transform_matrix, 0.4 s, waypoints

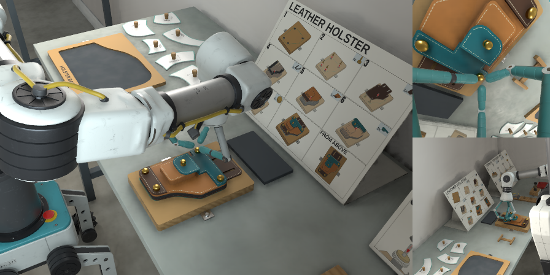R 426 -378 32, -5 29 -95, -16 94 30, 16, tips 0 -13 163, 12 8 166, -13 9 167. Base. Camera 91 -1044 704, 36 67 -64, 88 -47 0
matrix: -0.986 -0.161 -0.048 0.426 -0.168 0.941 0.294 -0.378 -0.002 0.297 -0.955 0.032; gripper: 0.016; thumb: 0.000 -0.013 0.163; index: 0.012 0.008 0.166; middle: -0.013 0.009 0.167
base: 0.000 0.000 0.000

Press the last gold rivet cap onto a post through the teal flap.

matrix: -0.953 -0.302 -0.035 0.429 -0.304 0.936 0.179 -0.399 -0.021 0.181 -0.983 0.102; gripper: 0.038; thumb: 0.000 -0.028 0.168; index: 0.024 0.014 0.168; middle: -0.024 0.014 0.168
